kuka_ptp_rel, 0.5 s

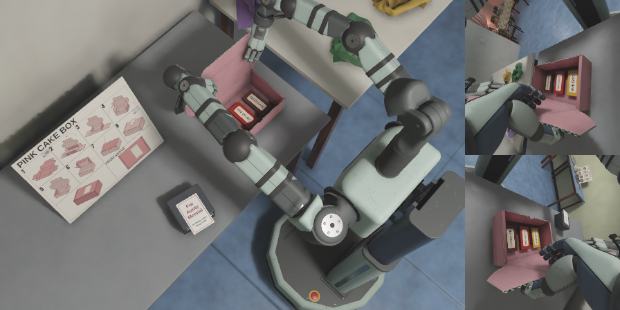R joints 112 9 30 40 1 -79 -123, 630 -123 208, 26 0 -96, -53 84 -14, 58, tips 12 4 105, 18 74 106, 3 75 105, -10 75 102. L joints 111 8 33 37 15 -80 -134, 631 127 207, 26 1 -97, 52 84 14, 59, tips 12 -3 105, 18 -75 105, 3 -75 105, -10 -76 102. Torso joints 697. Base. Camera 42 614 1585, 25 -28 -93, -71 -70 2

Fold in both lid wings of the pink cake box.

R: PTP_REL {A1 0.18, A2 0.11, A3 -0.15, A4 0.88, A5 0.08, A6 0.71, A7 0.19}
R: GRIP(57.6)
L: PTP_REL {A1 0.24, A2 0.37, A3 0.10, A4 1.08, A5 0.07, A6 0.73, A7 -0.14}
